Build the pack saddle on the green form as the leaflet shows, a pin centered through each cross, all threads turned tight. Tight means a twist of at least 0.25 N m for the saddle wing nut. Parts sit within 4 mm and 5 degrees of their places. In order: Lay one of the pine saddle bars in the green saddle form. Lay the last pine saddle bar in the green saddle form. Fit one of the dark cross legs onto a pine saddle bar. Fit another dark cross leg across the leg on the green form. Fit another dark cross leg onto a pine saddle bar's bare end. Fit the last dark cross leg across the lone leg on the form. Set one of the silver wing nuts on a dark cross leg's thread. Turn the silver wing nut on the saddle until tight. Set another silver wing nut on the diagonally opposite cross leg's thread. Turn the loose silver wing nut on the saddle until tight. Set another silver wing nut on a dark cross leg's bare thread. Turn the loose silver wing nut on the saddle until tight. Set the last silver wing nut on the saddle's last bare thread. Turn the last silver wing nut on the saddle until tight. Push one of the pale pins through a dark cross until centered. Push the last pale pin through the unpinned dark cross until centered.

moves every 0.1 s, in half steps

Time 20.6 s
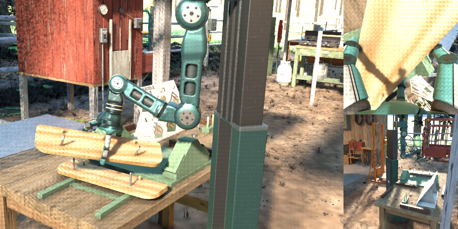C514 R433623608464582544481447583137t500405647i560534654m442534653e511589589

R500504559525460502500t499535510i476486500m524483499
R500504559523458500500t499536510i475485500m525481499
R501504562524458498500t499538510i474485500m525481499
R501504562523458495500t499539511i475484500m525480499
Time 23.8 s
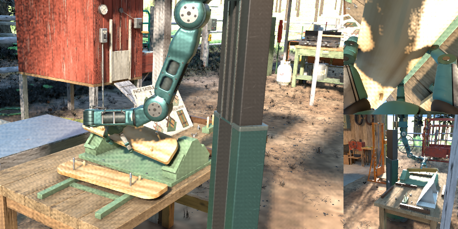C514 R450636655532576556451564441132t500403645i554531654m445532653e485585596

R519524500511490474500t498555511i487475498m524468495
R522530514505494485500t498555511i487475498m524468495
R519524519t498555511i487474498m524469495
R511514510t498556511i488474498m524469495
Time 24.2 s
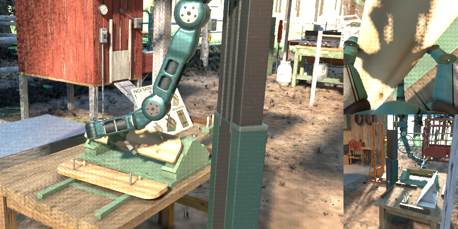C514 R454641657537571560460571442132t500403646i554531654m445532653e483584596

Rt498556511i488474499m524469496
Rt498556511i489473499m524469496
R499496497t498556511i489473499m524469496
Rt498556511i489473499m524469496
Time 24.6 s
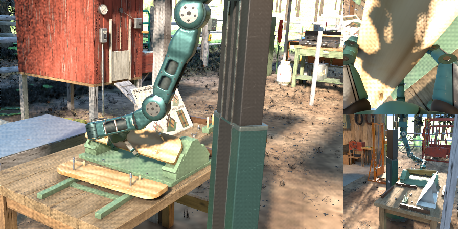C514 R455642657537571560460571442132t500403646i555531654m445532653e483584596

Rt498556511i489473499m524469496
R497502501496502501500t498556511i489473499m524469496
R496506501491506501500t498557511i489473499m525469496
R497508503t498557511i489473499m525469496
R503508503t498557511i489473499m525469496
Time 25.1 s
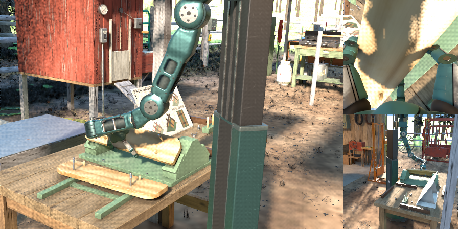C514 R454643657538573556458568440132t500403646i555531654m445532653e481583598

R509506499t498557511i490473499m525469496
R510502495t498557511i490473499m525469496
R510504497500502500500t498557511i490473499m525469496
R505506504499504497500t498557511i490473499m525469496
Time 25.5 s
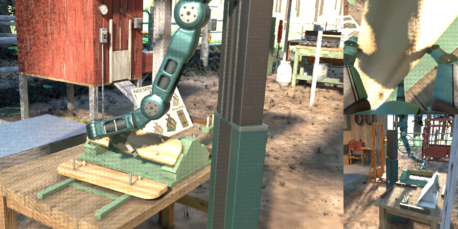C514 R456645658538574556457568440132t500403646i555531654m445532653e482584598

R502510505498504495500t498558511i490473499m525469495
R501510504t498558510i490473498m525469495
R499510502501502498500t498558510i490473498m525469495
R500508500500502500500t498558511i490473499m525470495
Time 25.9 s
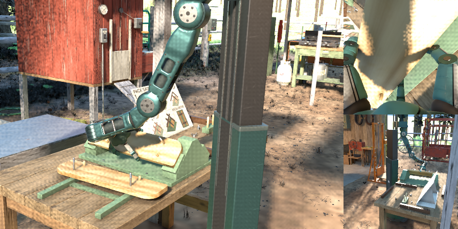C514 R456647659541573554458568440132t500404646i555532653m445532653e478582599

Rt498558511i490473499m525470495
Rt498558511i490473499m525470495
Rt498558511i490473499m525470495
R500498500t498558511i490473499m525470495
Rt498558511i490473499m525470495
Rt498558511i490473499m525470495
R500500500t498542512i489482500m523480498
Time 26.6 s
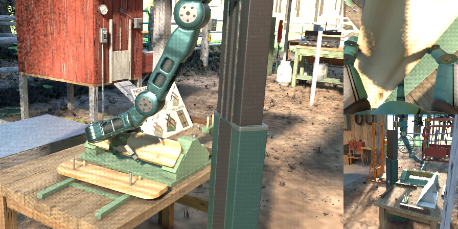C514 R456648659541574554457568440132t500403646i555532653m445532653e477582600

Rt499514506i497494500m507492500
Rt500499500i501500500m499500500
Ri501501500m499501500
Rt500500501i502501500m498501500
R500498500t500501501i502501500m498501500
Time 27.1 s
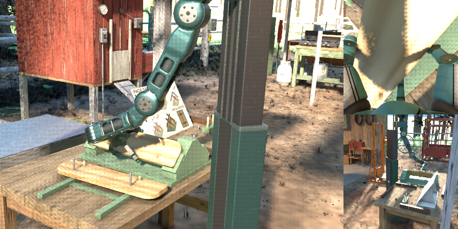C514 R456648659541573554458568440139t500399644i557533653m443533653e477581600

Rt500500501i507504500m493504500
Rt500502500i519511498m482510498
Rt500499498i526515493m475515493
Rt500495494i524514489m474515488
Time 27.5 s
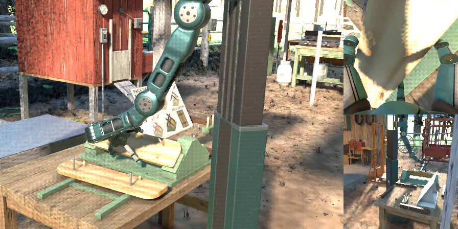C514 R456648659541573554458568440148t500400644i574543652m427542652e477581600

Rt500494493i513508490m486508490
Rt500498497i505503495m495503495
Rt500502501
Rt500504504
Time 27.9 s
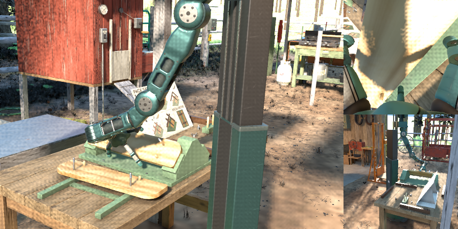C514 R456648659541573554457568440148t500396639i586550643m414550643e477581600

Rt500505504
hold
hold
hold
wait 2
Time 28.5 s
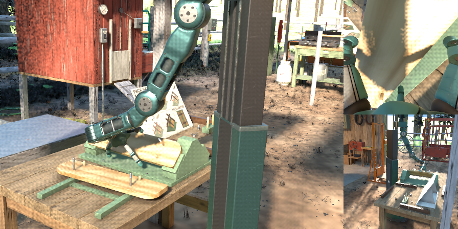C514 R456648659541574554458568440148t500400643i586550643m414550643e477581600

R490482486t500501501i499499500m501499500
R482466472
R478460467t500501501
R481466470
